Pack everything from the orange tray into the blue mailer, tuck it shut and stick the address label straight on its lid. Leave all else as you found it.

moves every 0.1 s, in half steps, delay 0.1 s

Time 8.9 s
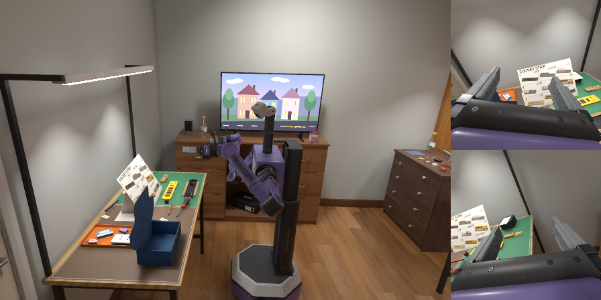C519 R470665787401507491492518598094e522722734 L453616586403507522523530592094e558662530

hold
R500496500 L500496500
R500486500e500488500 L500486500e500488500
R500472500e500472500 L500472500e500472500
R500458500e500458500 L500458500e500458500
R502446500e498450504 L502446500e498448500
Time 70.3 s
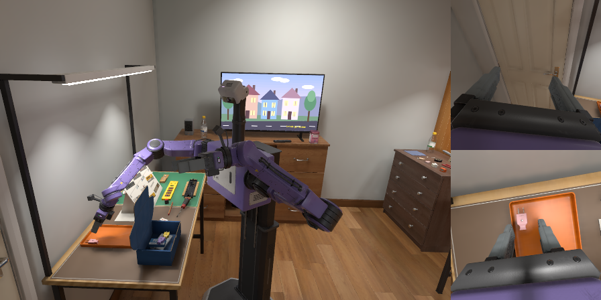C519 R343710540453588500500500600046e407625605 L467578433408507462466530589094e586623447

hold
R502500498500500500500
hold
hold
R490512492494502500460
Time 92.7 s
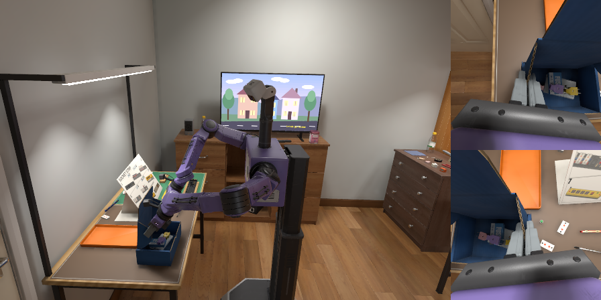C519 R421688560438579495491499600007e478600629 L420688504439579507513501599006e512613448

R523520487495528532500 L521518511508470534500
R526524489496522538500 L522522509508478538500
R526526493496514542500 L524526505506488542500
R526530497498506544500e505532442 L524528503502496544500
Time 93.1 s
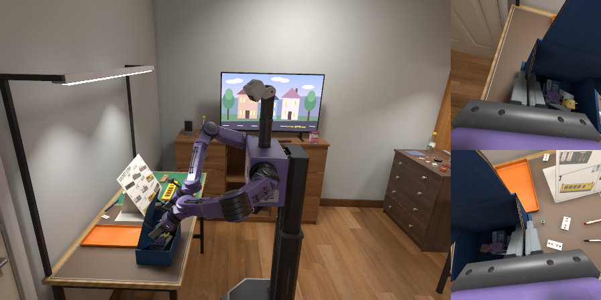C519 R425691558423564505508502600007e480602616 L424692505424564498496498600006e513620447

R524534499502500544500e500552450 L524530501500500546500
R522536501502500544500e498566454 L520530501500502546500
R520536501502498544500e502570452 L518530501500504544500
R518536501504496544500e508572450 L514530501498506542500
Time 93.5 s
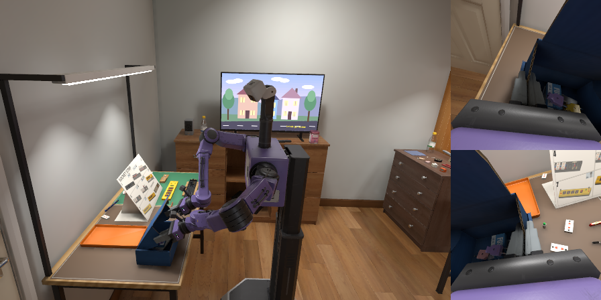C519 R429696558410544505508504600007e480608610 L428696505410544497495496600006e513626446

R514530499504496536500e508566460 L512528499498506536500
R512524499503498528515e507554474 L510522502497504528500
R506512500503498516500 L506510502499502516500
L502504502498502508500
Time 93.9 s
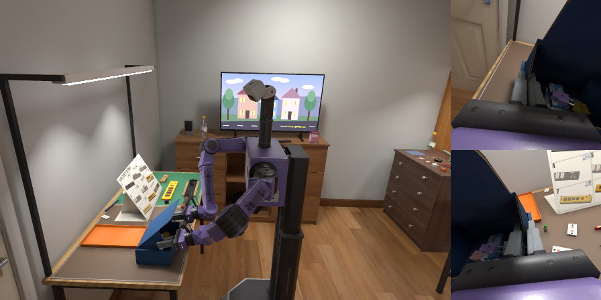C519 R431702558402521504505503600022e481621602 L430702505402521500499497600006e509633449

R500500502 L502500502
R506500500
R528496499e498500504
R552490500e496498508
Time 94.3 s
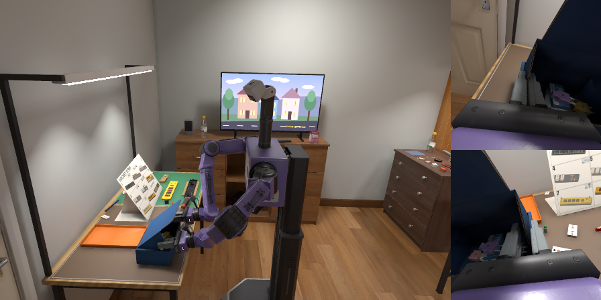C519 R432702558402519504504503600022e481621602 L431702505402519500500497600006e509633449

R574480499504502494500e493494516
R578474496505504486497e489494525
R562468491505508474500e482494543
R541466488504510466497e478496555
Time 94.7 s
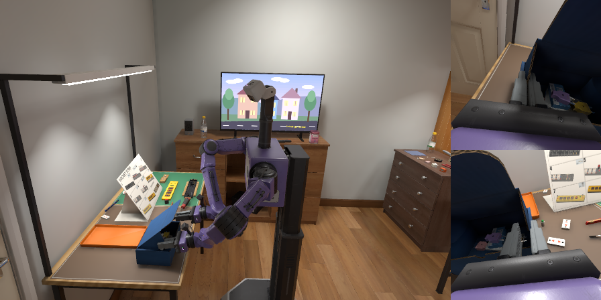C519 R444699557403525505505500600019e479620606 L431702505402519500500497600006e509633449

R525466487502510460500
R521466487502506458497
R521466485498504456500
R521466483496500456497
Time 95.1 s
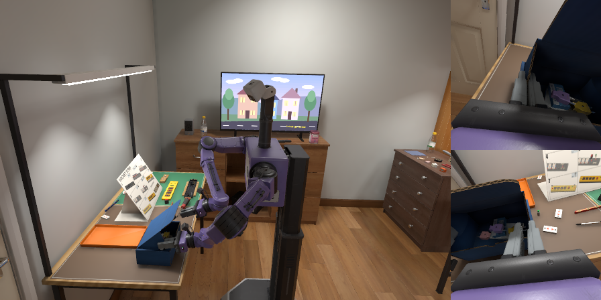C519 R450693555413547510510497599013e476619616 L431702505402519500500497600006e509633449

R521466483492498458500
R521466481490496458497
R519466479486492459500
R517464477482490461500
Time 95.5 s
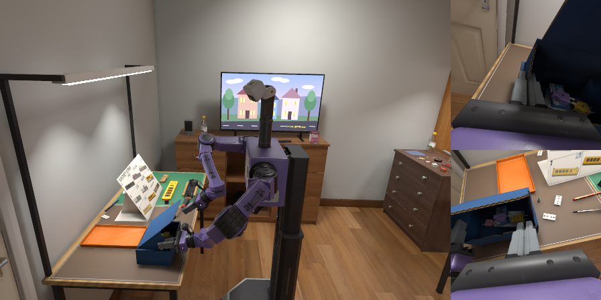C519 R454687552428569507508499600004e474620626 L431702505402519500500497600006e509633449

R515464477480488463500
R513462475476486465497
R509462472475482469500
R505460470471482471500
